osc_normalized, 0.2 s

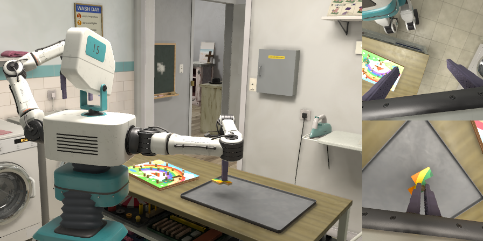R 346 -493 85, 0 -1 -100, 97 26 0, 9. L 356 236 406, 0 0 -100, 0 100 0, 128. Base. Camera -1274 -709 697, 95 25 -21, 26 -97 2

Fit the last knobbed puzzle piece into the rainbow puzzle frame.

[0.057, 0.139, -0.001, 0.004, 0.002, 0.228, 0.99, 0.000, 0.000, 0.000, 0.000, 0.000, 0.000, -1.00, 0.000, 0.000, 0.000]
